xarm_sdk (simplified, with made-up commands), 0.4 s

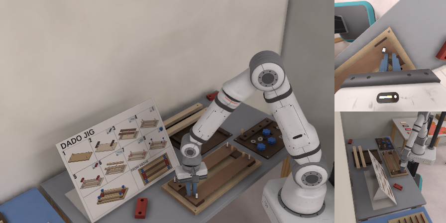R 442 -125 901, 0 0 -100, 100 4 0, 10. Base. Camera 665 849 1922, -12 -83 -55, -98 17 -4
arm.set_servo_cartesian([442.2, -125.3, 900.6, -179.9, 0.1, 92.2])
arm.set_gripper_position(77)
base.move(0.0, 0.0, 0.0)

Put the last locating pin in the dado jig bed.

arm.set_servo_cartesian([442.3, -125.3, 901.8, -179.9, 0.1, 92.2])
arm.set_gripper_position(191)
